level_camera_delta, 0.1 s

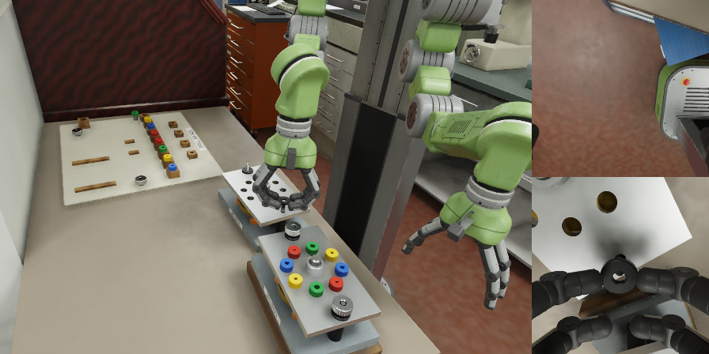R 64 423 568, -2 99 -10, 100 1 -6, 20, tips 18 -18 131, 18 18 131, -18 14 129, -18 -14 129. L 351 447 448, 0 100 0, -64 0 77, 126, tips 18 74 147, 18 -74 147, -18 -74 147, -18 74 147. Base. Camera 520, 4 53 84, 100 -7 0

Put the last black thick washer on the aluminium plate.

R500505500501500500485t500503498i500495498m500500500r500500500 L500500500 B500500500
